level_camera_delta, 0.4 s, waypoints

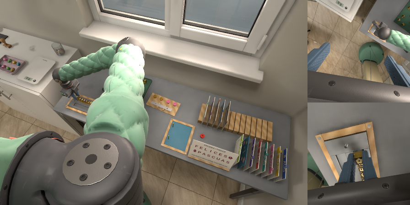R -536 975 651, 0 100 0, 38 0 93, 15. L -717 368 683, 0 100 0, 100 0 -7, 110. Base. Camera 1783, -4 85 52, 100 4 0

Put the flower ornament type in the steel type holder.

R502510499500500500485 L500500500500500500500 B500500500
